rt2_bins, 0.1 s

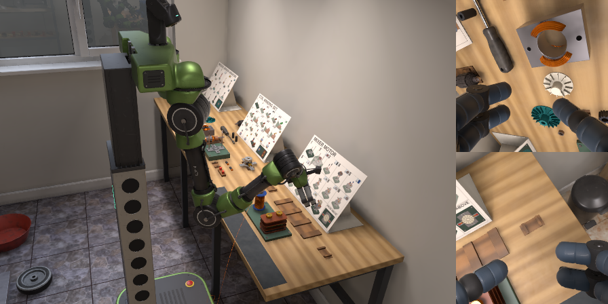R 503 -334 273, 47 -15 -87, -41 -91 -7, 38, tips 0 -28 129, 12 27 131, -12 27 131. L 440 854 172, 43 20 -88, -85 42 -32, 37, tips 0 28 146, 12 -27 147, -12 -27 147. Base. Camera -198 -1322 1074, 31 83 -47, 94 -34 3

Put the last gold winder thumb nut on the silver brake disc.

0 128 128 128 128 128 128 178 128 128 128 128 128 128 128 128 128 120 130 127 126 140 119 180 128 128 128 128 128 128 128 128 128 128 128 128
